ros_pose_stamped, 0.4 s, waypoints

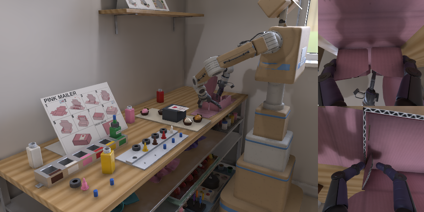R 421 -86 42, 26 1 -97, -6 100 0, 25, tips 0 -22 146, 0 20 146. L 402 116 33, 0 -71 -70, 100 1 0, 126, tips 0 78 143, 0 -84 139. Base. Camera -286 1677 578, 56 -77 -31, -81 -58 -1
right_pose: {position: {x: 0.4208, y: -0.0865, z: 0.0415}, orientation: {x: -0.030, y: 0.991, z: 0.003, w: 0.129}}
right_gripper: {position: 0.0254}
right_thumb: {thumb_x: 0.0000, thumb_y: -0.0224, thumb_z: 0.1455}
right_index: {index_x: 0.0000, index_y: 0.0196, index_z: 0.1463}
left_pose: {position: {x: 0.4022, y: 0.1161, z: 0.0327}, orientation: {x: 0.651, y: 0.655, z: -0.271, w: 0.273}}
left_gripper: {position: 0.1261}
left_thumb: {thumb_x: 0.0000, thumb_y: 0.0779, thumb_z: 0.1429}
left_index: {index_x: 0.0000, index_y: -0.0836, index_z: 0.1394}
base: {forward: 0.0000, left: 0.0000, turn_left: 0.000}

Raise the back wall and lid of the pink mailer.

right_pose: {position: {x: 0.4167, y: -0.0894, z: 0.0615}, orientation: {x: -0.023, y: 0.991, z: 0.003, w: 0.130}}
right_gripper: {position: 0.0252}
right_thumb: {thumb_x: 0.0000, thumb_y: -0.0213, thumb_z: 0.1455}
right_index: {index_x: 0.0000, index_y: 0.0209, index_z: 0.1463}
left_pose: {position: {x: 0.4027, y: 0.1170, z: 0.0327}, orientation: {x: 0.651, y: 0.654, z: -0.271, w: 0.273}}
left_thumb: {thumb_x: 0.0000, thumb_y: 0.0640, thumb_z: 0.1475}
left_index: {index_x: 0.0000, index_y: -0.0613, index_z: 0.1475}
base: {forward: 0.0002, left: -0.0004, turn_left: 0.000}
